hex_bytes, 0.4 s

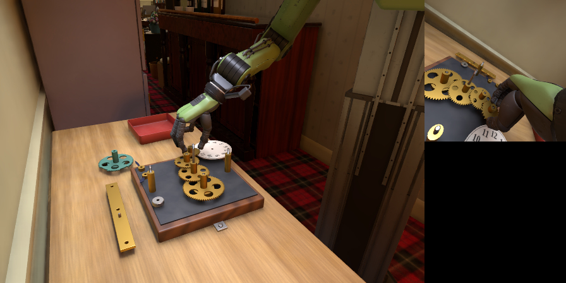R -51 344 668, -7 100 -3, -94 -8 -33, 31, tips 15 22 124, 24 68 125, 6 68 125, -10 40 65. Base. Camera 430, 0 44 90, 100 -1 0

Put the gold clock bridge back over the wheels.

7FE8047D07FF7FF80F9B38007B080080084D80080185180080080880C800800800
